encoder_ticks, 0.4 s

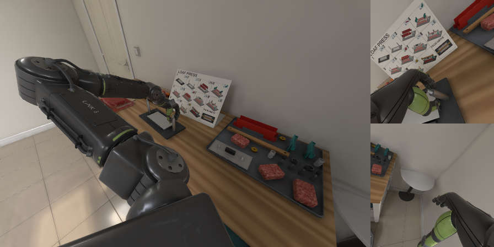R joints 155 72 -91 123 -68 107 -126, 279 -286 365, 0 0 -100, 100 0 0, 96, tips 15 -12 123, 21 106 124, 4 106 125, -13 107 122, -28 104 102. L joints 56 139 -83 111 103 -30 6, 168 644 96, -2 2 -100, -84 -55 1, 26, tips 15 -27 124, 24 -67 125, 7 -67 125, -10 -41 64, -22 -40 58. Torso joints 396. Base. Head 71 37. Camera 47 83 499, 26 75 -60, 94 -33 0
3813,2871,1015,3447,1274,3264,613,96,15,-12,123,21,106,124,4,106,125,-13,107,122,-28,104,102,2685,3631,1103,3313,3221,1706,2121,26,15,-27,124,24,-67,125,7,-67,125,-10,-41,64,-22,-40,58,396,0,0,2048,2854,2471

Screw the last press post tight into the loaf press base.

3814,2869,1016,3445,1276,3266,613,96,15,-12,123,21,106,124,4,106,125,-13,107,122,-28,104,102,2607,3629,1157,3399,2871,1622,2757,26,15,-27,124,24,-68,125,6,-68,125,-10,-41,65,-22,-39,59,395,0,0,2048,2854,2471
